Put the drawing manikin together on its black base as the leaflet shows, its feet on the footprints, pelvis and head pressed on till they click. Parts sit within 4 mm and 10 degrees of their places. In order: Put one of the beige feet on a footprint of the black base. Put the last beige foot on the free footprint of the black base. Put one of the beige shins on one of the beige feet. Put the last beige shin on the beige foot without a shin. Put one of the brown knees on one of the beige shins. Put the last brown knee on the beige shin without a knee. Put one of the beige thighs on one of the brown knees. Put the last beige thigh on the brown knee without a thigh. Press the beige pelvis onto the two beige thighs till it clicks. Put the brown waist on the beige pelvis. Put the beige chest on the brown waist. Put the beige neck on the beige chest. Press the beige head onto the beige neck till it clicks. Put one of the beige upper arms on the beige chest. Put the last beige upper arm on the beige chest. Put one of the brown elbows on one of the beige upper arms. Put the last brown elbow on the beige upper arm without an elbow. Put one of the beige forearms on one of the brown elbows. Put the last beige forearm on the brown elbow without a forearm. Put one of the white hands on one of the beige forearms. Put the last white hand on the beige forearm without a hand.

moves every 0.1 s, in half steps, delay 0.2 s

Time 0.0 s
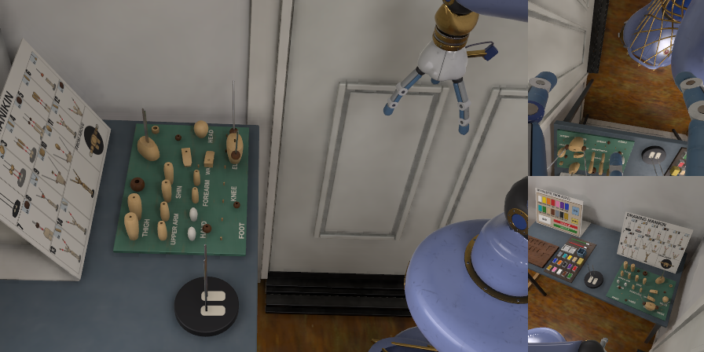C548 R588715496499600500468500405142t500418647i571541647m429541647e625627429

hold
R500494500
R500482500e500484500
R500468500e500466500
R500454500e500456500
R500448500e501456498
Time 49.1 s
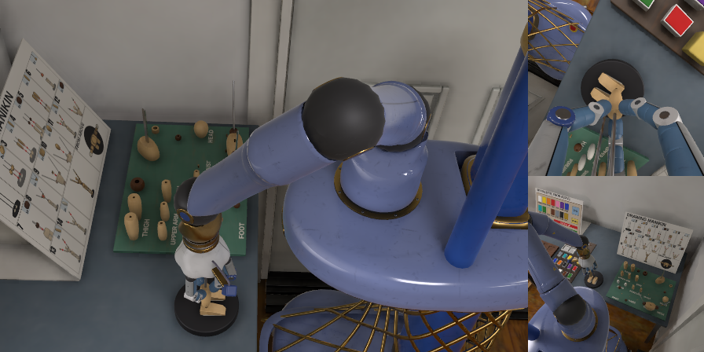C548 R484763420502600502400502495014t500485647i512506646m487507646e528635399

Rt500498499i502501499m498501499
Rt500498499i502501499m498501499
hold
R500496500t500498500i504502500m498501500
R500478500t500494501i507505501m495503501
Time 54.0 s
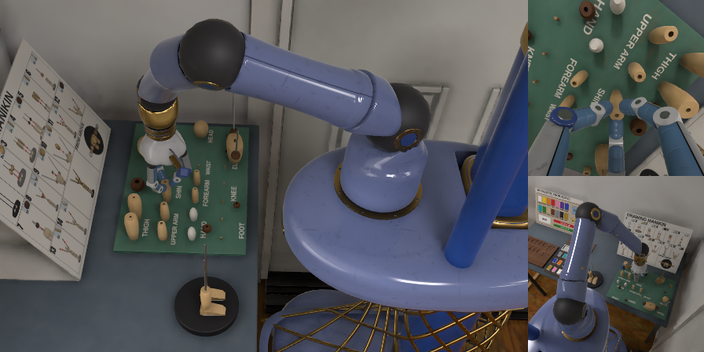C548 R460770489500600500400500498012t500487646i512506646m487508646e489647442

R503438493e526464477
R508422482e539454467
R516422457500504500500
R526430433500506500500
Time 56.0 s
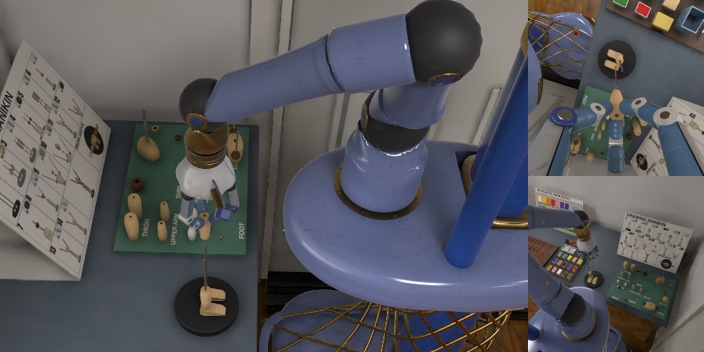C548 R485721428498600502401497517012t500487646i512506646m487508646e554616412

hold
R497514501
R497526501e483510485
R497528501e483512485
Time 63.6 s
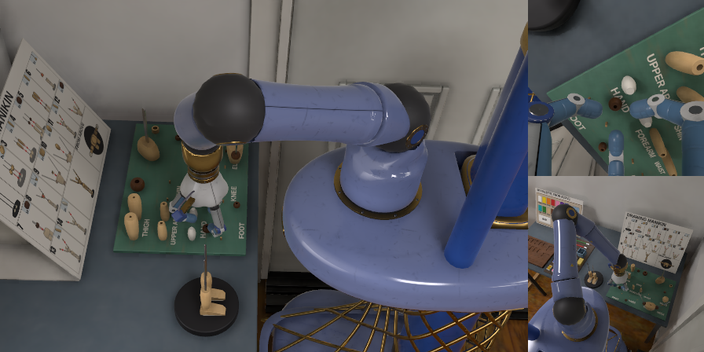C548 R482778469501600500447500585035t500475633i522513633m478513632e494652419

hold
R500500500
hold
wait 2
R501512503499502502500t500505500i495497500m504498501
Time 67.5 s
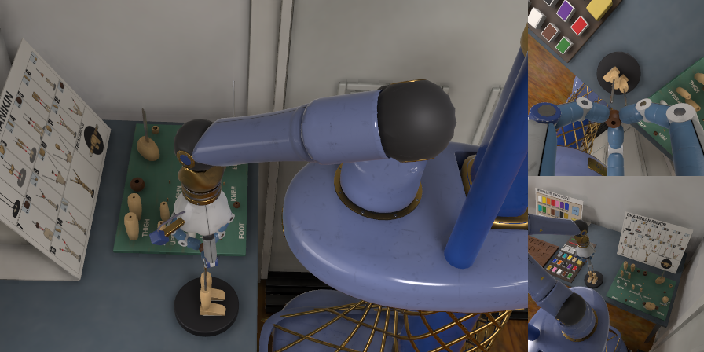C548 R484737421501600499472502596013t500483632i511506632m488507632e548631395

hold
hold
R499512502497500501500
R498522504496500500500
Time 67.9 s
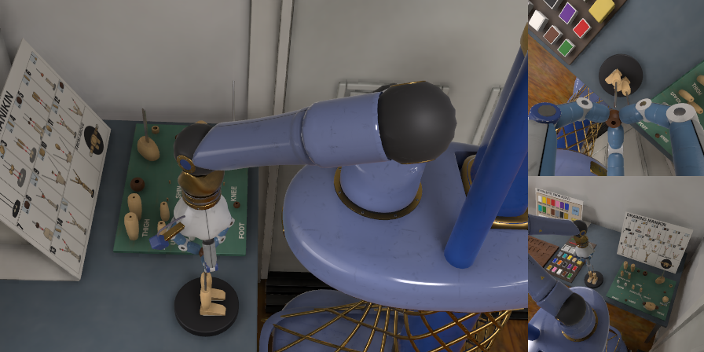C548 R484737421501600498472502596013t500483632i511506632m488507632e548631395

R498524504
R499520502
R503522499
R500530500
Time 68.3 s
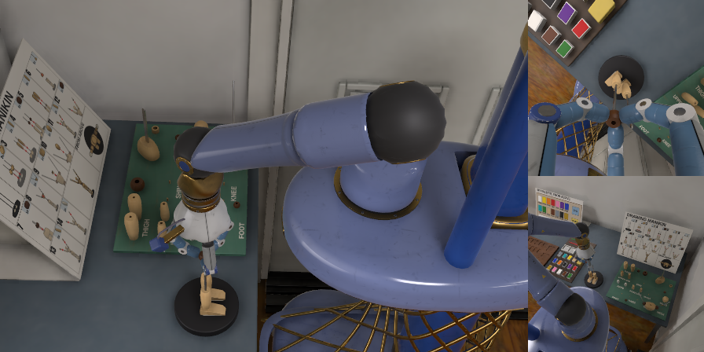C548 R484741421501600496472504596013t500483632i511506632m488507632e544632395

R500546500e474526486
R500560500e467536480
R500564500e465538484
R499560502e466536487
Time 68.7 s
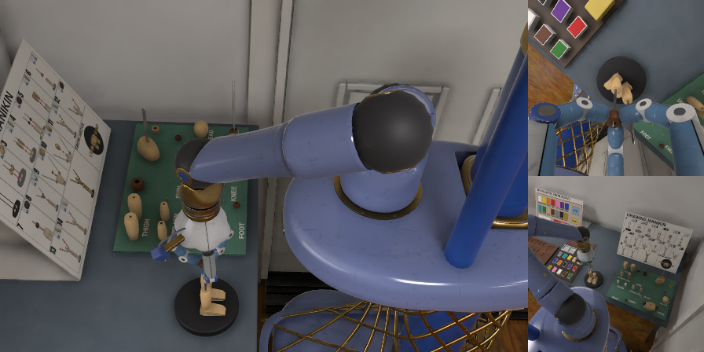C548 R484749421501600496472504596013t500483632i511506632m488506632e539637392

R500546500
R500532500
R500516500
hold
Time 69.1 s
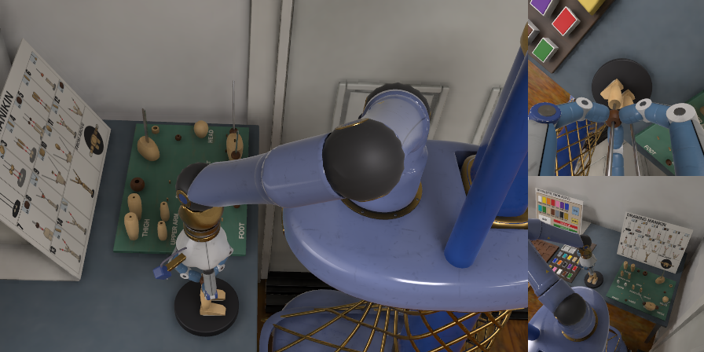C548 R484761421501600496472504596013t500483632i511506632m488506632e533644389

hold
R500500500i497496498m503497498
R500502500t500501499i499499499m501499499
Rt500499500i500501500m499500500
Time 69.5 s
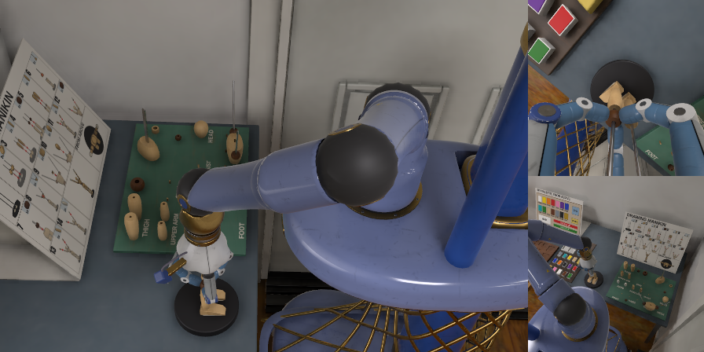C548 R484762421501600496472504596013t500483632i511506632m488506632e533644389

Rt500499500i501501500m499501500
Rt500498500i502501500m499501500
Rt500498500m498501500
Rt500497500i502501500
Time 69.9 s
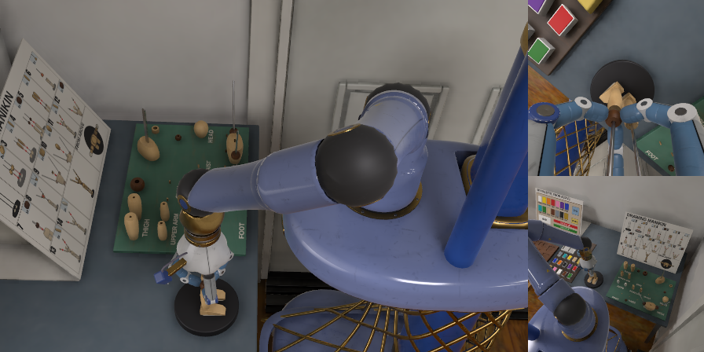C548 R484763421501600496472504596016t500481632i513507632m487507632e533644389

R500496500t500498500i503501500m497501500
R499478502t500494500i508505500m493504500
R499454502m493505500
R502428501i506504500e539458516
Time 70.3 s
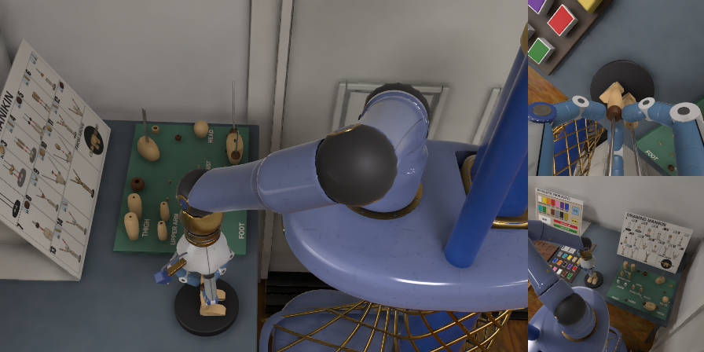C548 R484762421501600496472504596022t500478632i515508632m484508632e534643390

R502408501t500499500e553450520
R500396500e556448526
R497398507e547454526
R479430532501508498500e506476520
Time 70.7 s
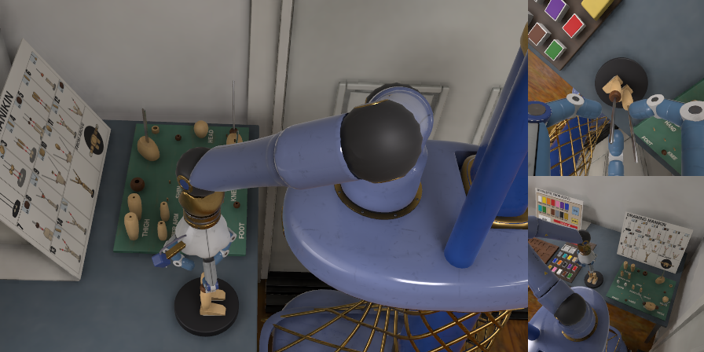C548 R484746421500600496472504596035t500474632i522513632m478513632e544632395

R461468561501516498500e458500516
R446504579503520499500
R444528584503522499500
R445538585503524499500
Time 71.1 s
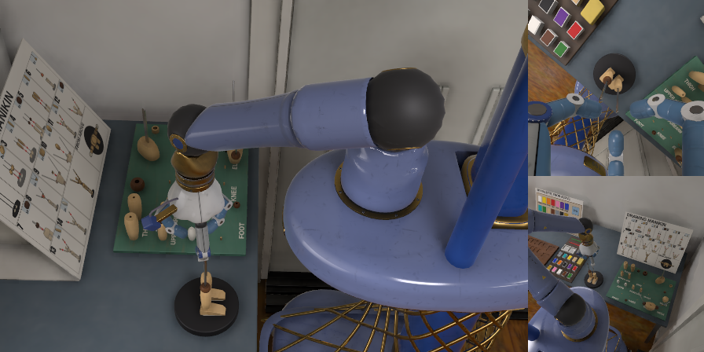C548 R478734430500600496479504598036t500474632i522513632m478513632e538631399

R445540587502522501500e401542523
R445540587502522501500
R444540584504522502500
R443540586504522502500
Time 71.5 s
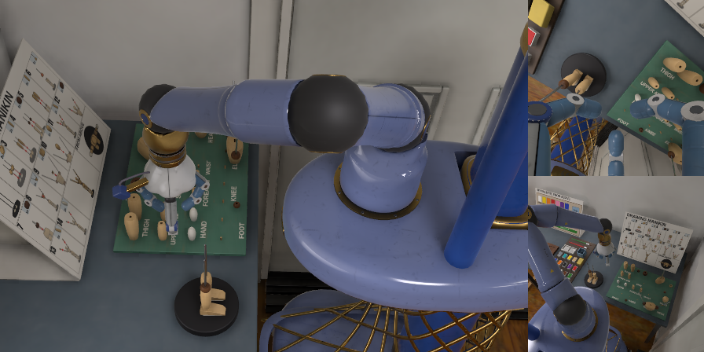C548 R466742448501600497495503600036t500474632i522513632m478513632e516639404

R445540587502522501500e421552547
R445540587501522503500e424558551
R444542584503522503500
R445542582504522502500
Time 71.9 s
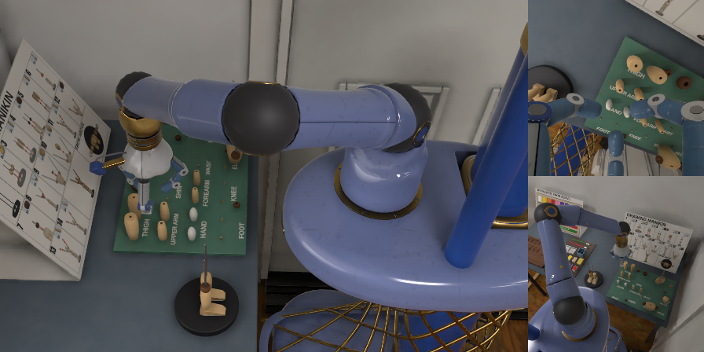C548 R454750466501600498512502599036t500474632i522513632m478513632e499651414

R445544581504522502500
R457552564501518503500
R471560544501512503500
R483566523e479548521
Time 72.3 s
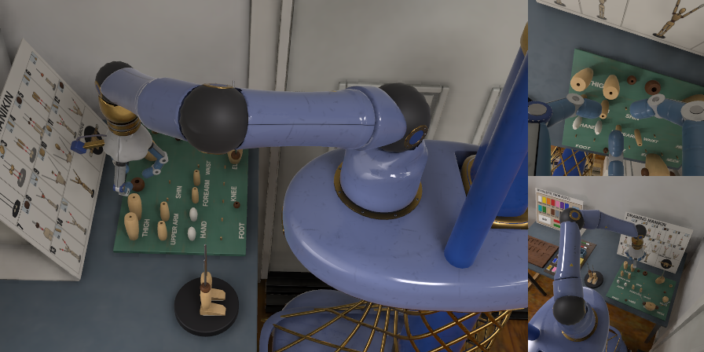C548 R443760483501600500528500596036t500474632i522513632m478513632e486662426

R491568509e485548509
R497560501
R500546500
R501526498
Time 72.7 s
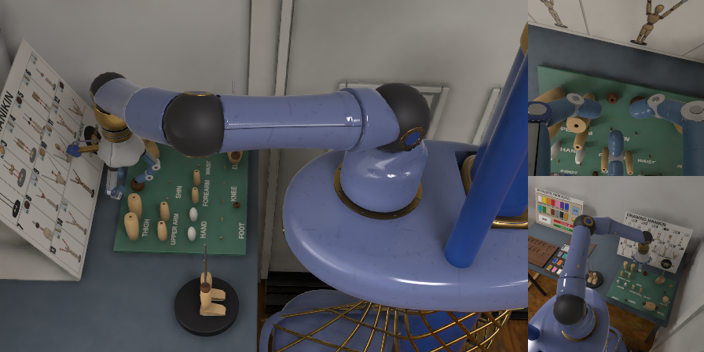C548 R440774487501600499531500595036t500474632i522513632m478513632e482672431

hold
hold
hold
R501514498
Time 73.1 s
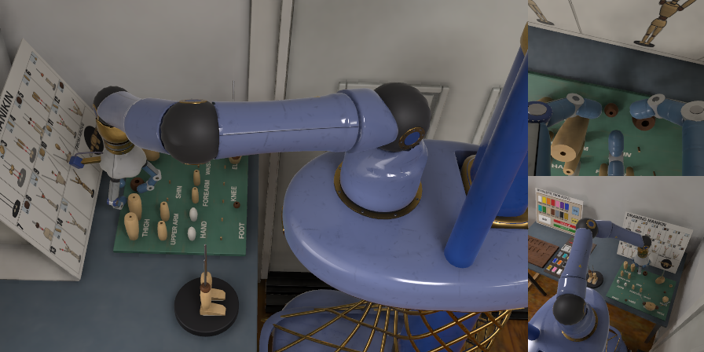C548 R440779487500600500531500595036t500474632i522513632m478513632e482674431

R503528499502502501500
R501532498
R496526498
R489514495
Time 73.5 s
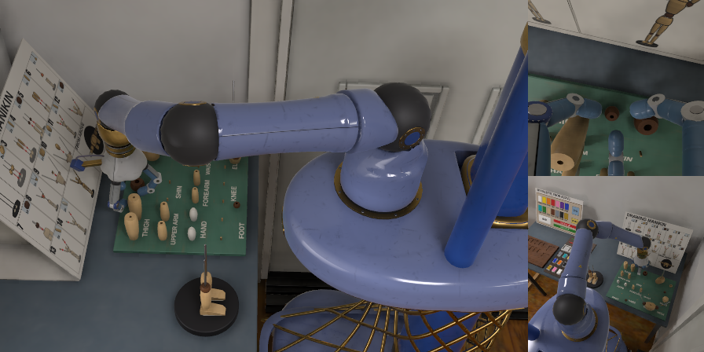C548 R440782487500600500532500595036t500474632i522513632m478513632e481676431

R485504493
R489496495
R498490499
R502478501e503492493
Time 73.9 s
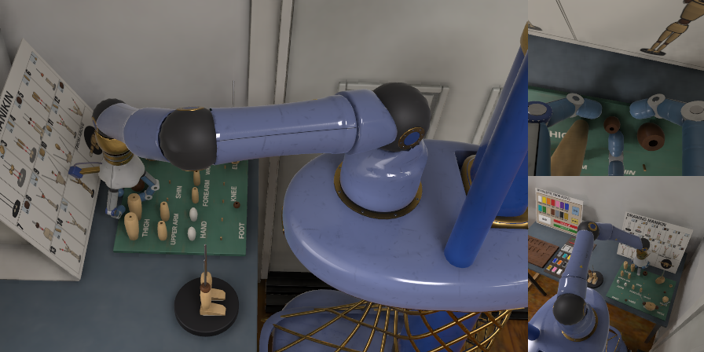C548 R438785486500600500532500595036t500474632i522513632m478513632e481678431

R502470501
R500478500
hold
hold
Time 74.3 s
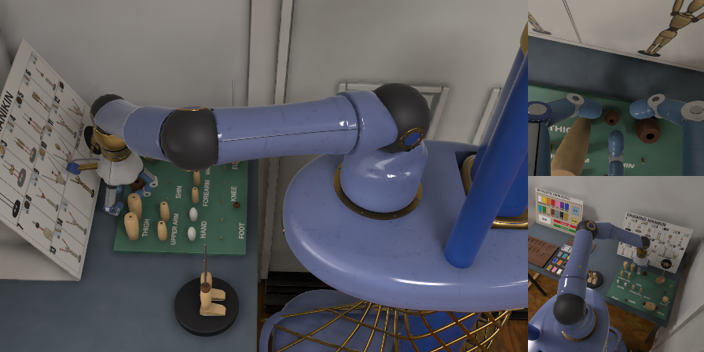C548 R438780486500600501532500595036t500474632i522513632m478513632e482676430

R503498499498506504500
R507498499497512505500
R510498498496516505500
R511498496495520506500
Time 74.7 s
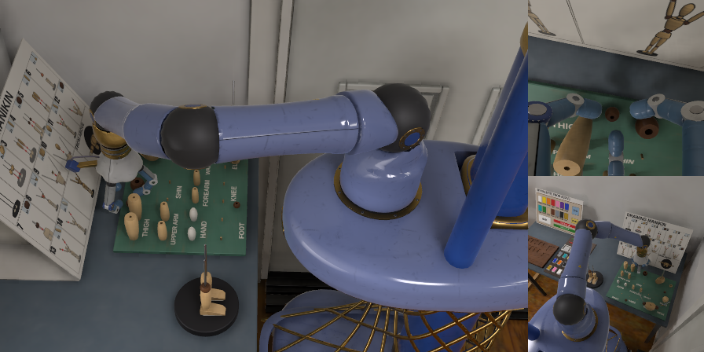C548 R438780486498600500535501594036t500474632i522513632m478513632e482674430

R510498498495518506500
R507498499496512505500
R504498500499506502500
hold
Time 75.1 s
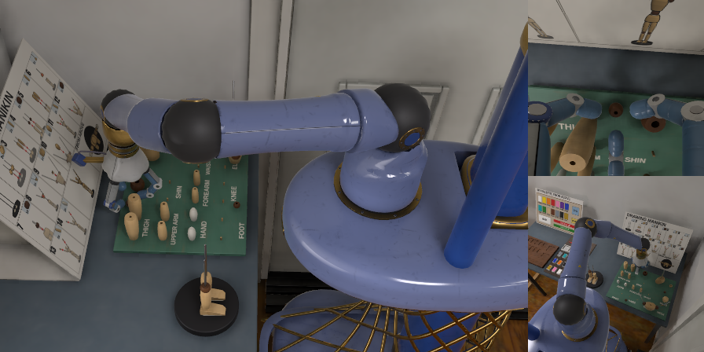C548 R440780485494600497546506589036t500474632i522513632m478513632e482672431

hold
hold
R498514499t500504500i498499500m502499500
R497528501t500506500i496498500m504498500
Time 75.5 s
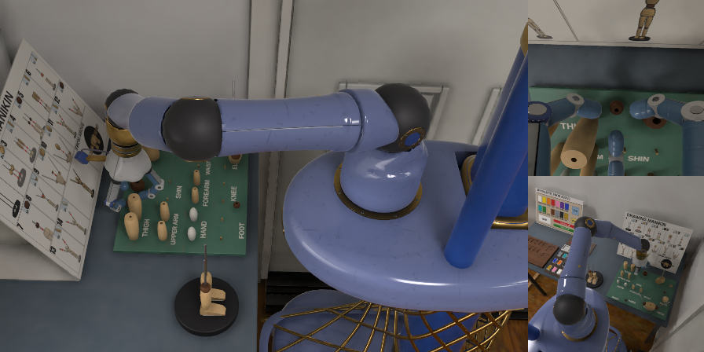C548 R441779485493600497547506588036t500474632i522513632m478513632e483672430

R499530502t500506500
R502522501t500504500i496498500m504497500
R500512500t500503500i496498500m504497500
R500504500i496498500m504497500
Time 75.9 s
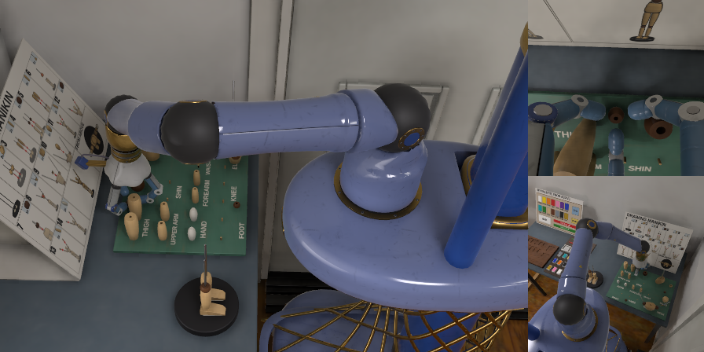C548 R440784485494600497547506588027t500480632i519511632m481511632e482675431

Rt500503500i496498500m504498500
Rt500504500i496497500m504498500
Rt500504500i496497500m504498500
Rt500501500i498499500m504498500
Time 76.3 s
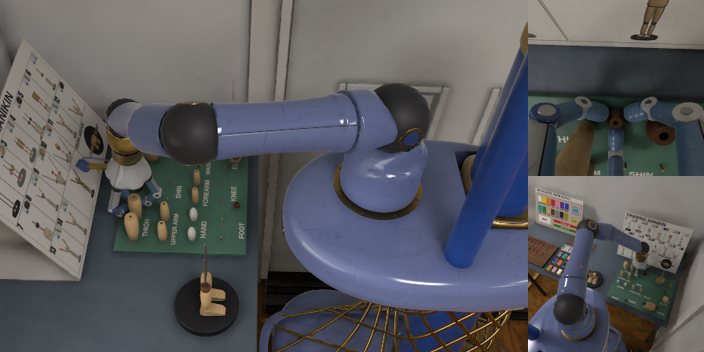C548 R440785485494600497547506588018t500483633i515509632m486508632e481675432

Rt500500499i498499498m502499498
Rt500503497i495497496m505497496
Rt500504497i494497495m505497495
Rt500503498i495498497m504498497
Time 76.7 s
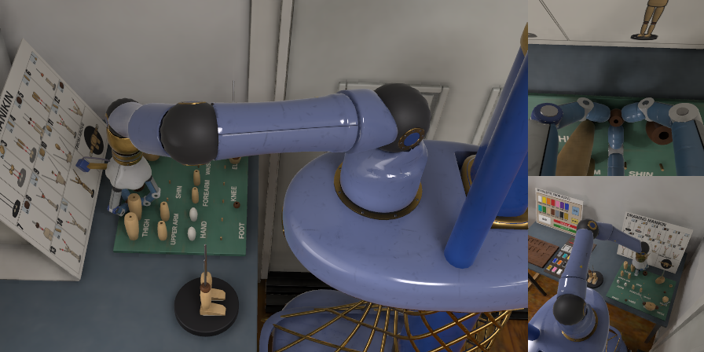C548 R440785485494600497547506588015t500484632i513508632m487507632e481675432

R500496500
R500482500i496498498e503494495
R500462500e505480494
R500436500e509464489
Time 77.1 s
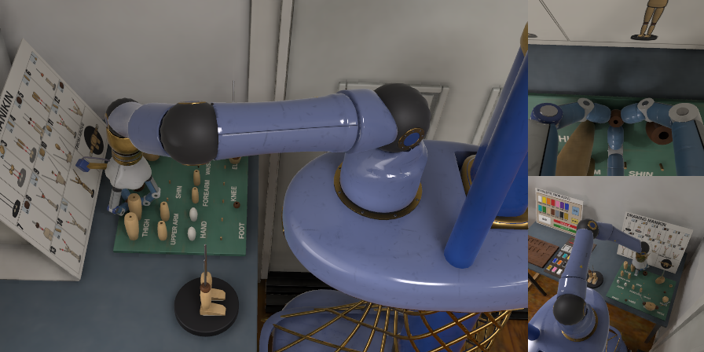C548 R440784485494600497547506588014t500485632i513508632m488507631e482675431

R503418499e516450485
R510406487498502499500e523440478
R521406474t500503498i495497496m505498497e533434467
R534418454500502500500t500504498i494496496e544434452
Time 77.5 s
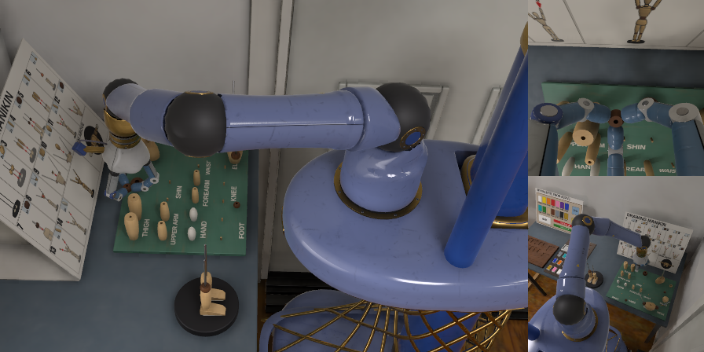C548 R441768484493600497548506588014t500485632i513508632m488507631e485664428

R547434436500506500500m506497497e554440439
R557450423
R562462418498506499500
R563466417498506499500
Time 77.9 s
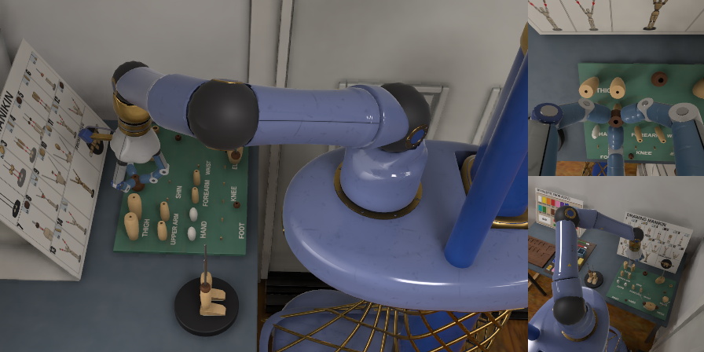C548 R450753472492600497550507586013t500485632i513507632m488507632e497651416

R563468415500506500500e584458437
R563468415501506498500e590464438
R563468415501506498500e596466445
R565468416498506499500e602466455
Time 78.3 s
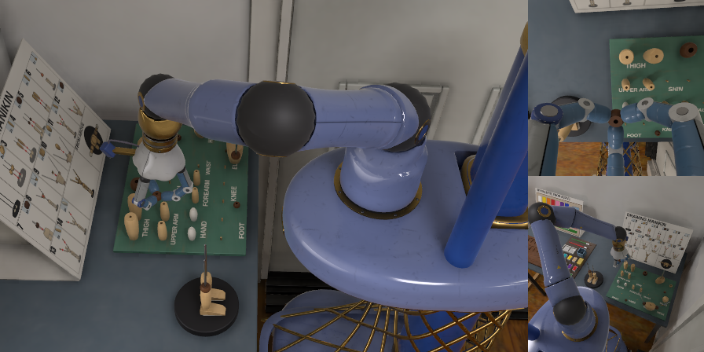C548 R463746455491600497554507584013t500485632i513507632m488507632e514641404

R564468417498506499500e606470461
R561470420500506500500e608476466
R555472424500504500500e605482473
R545478441500504500500
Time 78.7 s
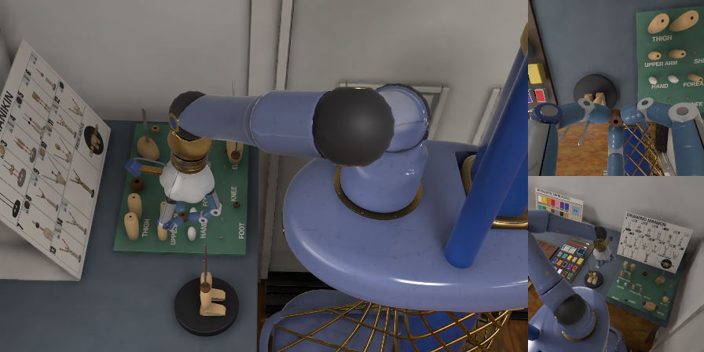C548 R477739438490599497558508581013t500485632i513507632m488507632e537634395

R529484461
R514492480
hold
hold
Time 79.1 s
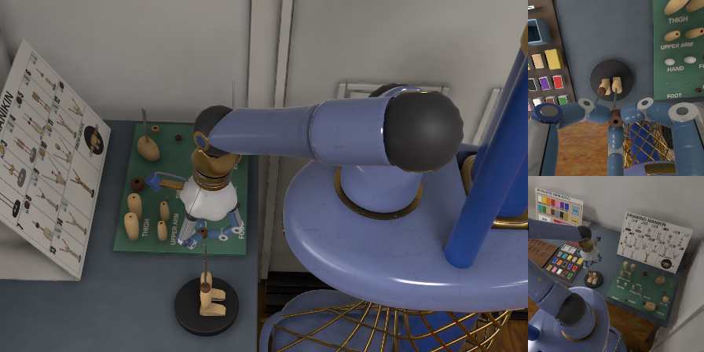C548 R484736429489599498559508580013t500485632i513507632m488507632e551633393

R500500500
hold
hold
R502514501
R503530499501500503500
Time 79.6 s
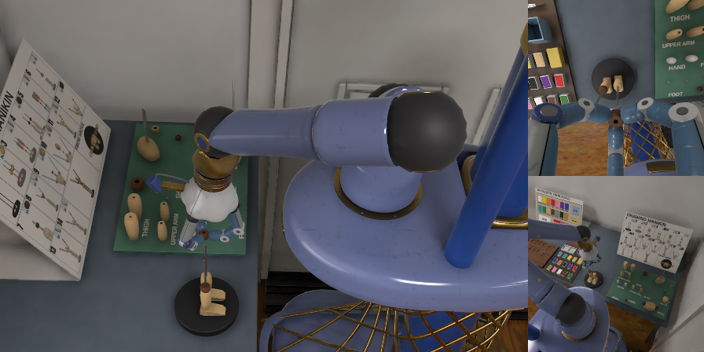C548 R484736429490599498559508580013t500485632i513507632m488507632e551633393

R502530501
R502522501
R502522501
R500530500
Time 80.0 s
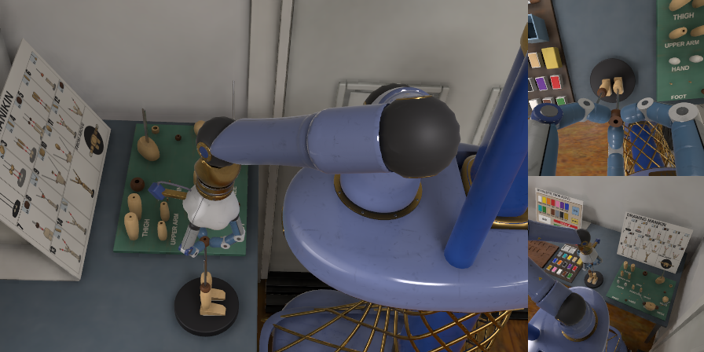C548 R484741428489599498559508580013t500485632i513507632m488507632e548634392

R500546500e474526486
R500560500e464536481
R500568500e460542482
R500566500e461542484
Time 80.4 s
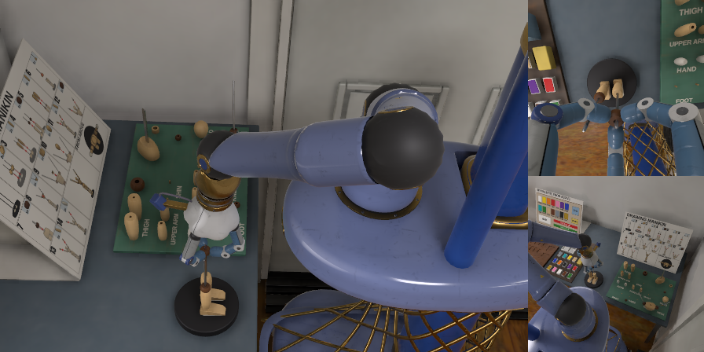C548 R484751428489599498559508580013t500485632i513507632m488507632e543640389

R500552500
R500534500
R500516500
hold
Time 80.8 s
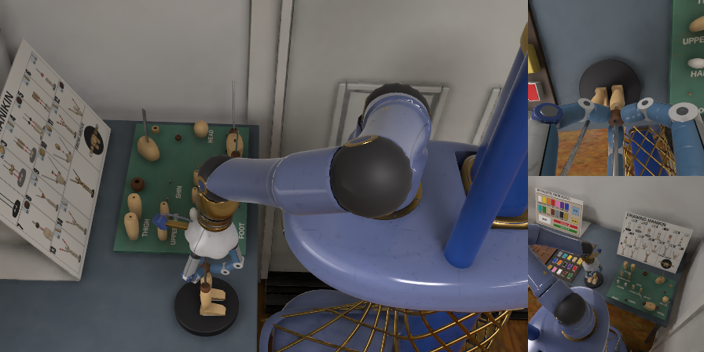C548 R484762428489599498559508580013t500485632i513507632m488507632e536647386

hold
R500502500t500503498i495498497m504498497
Rt500501499i498499499m501499499
Rt500499500i501500500m499500500
Rt500499500i501500500m499501500
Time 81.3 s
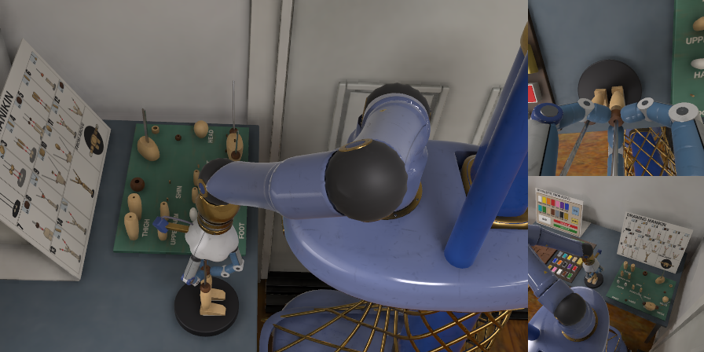C548 R484763428489599498559508580013t500485632i513507632m488507632e536648386

Rt500498500i502501500m499501500
Rt500497500i502501500m498501500
Rt500494500i505503500m494503500
R500496500t500497500i502502500m497502500
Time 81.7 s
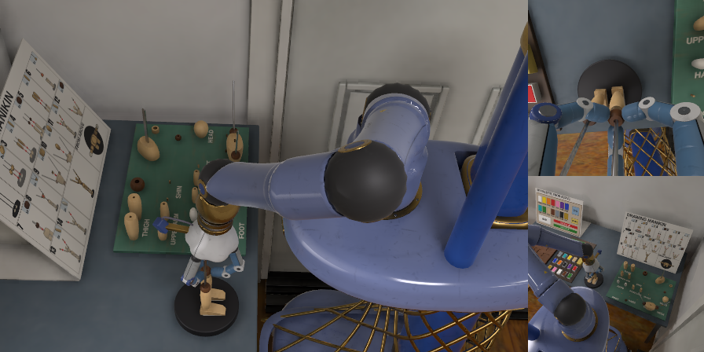C548 R484763428489599498559508580017t500483632i515508632m486508632e536648386

R500478500t500493500i506504500m493504500
R495464506t500492500i507505500m492505500
R476470524501494498500
R454486543502486496500e449508514
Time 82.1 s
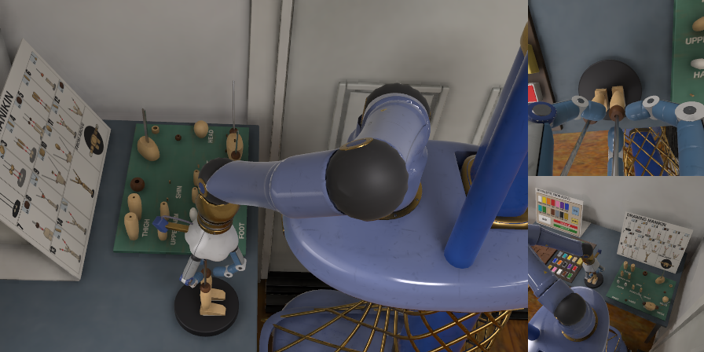C548 R484760428488599498559509580029t500477632i520511632m481511632e537644388

R437502557503478495500e420528520
R431512565503472495500e408536528
R427518568503472495500
R424518570504472495500
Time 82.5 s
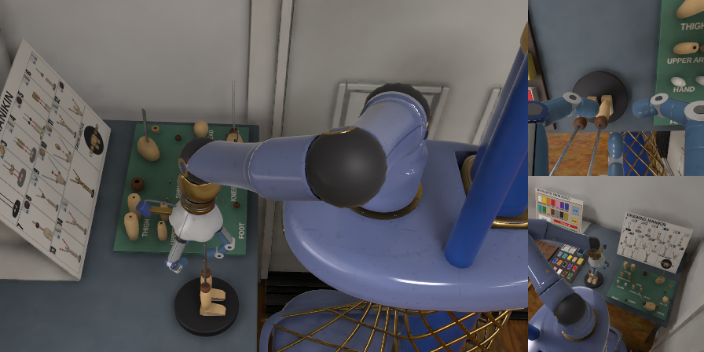C548 R474758438492600498549506587042t500471632i525515632m475514632e522648392

R424518569504472495500
R427518568503474495500e424542551
R430518567502476496500e434542549
R435516560503478497500e443540548
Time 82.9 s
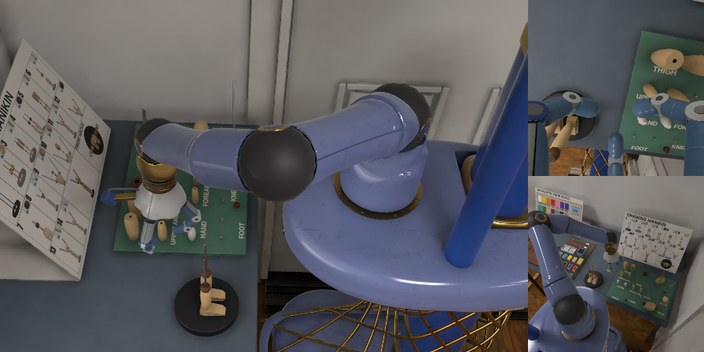C548 R458762452497600499531502595042t500471632i525515632m475514632e504657402

R450512545503482499500e457530540
R466508531500488500500
R483502512500494500500
hold
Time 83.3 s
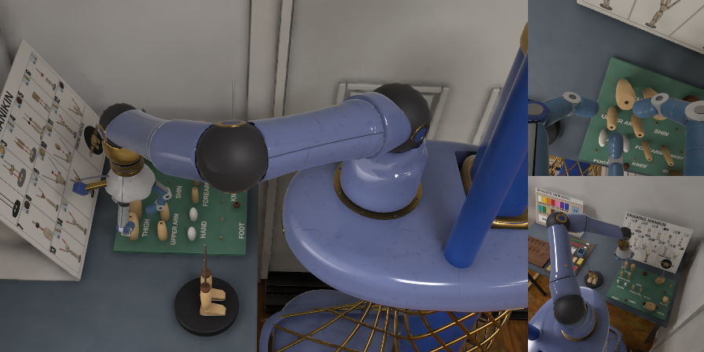C548 R446766463500600500516500599042t500471632i525515632m475514632e494664411

R500500500
hold
hold
hold
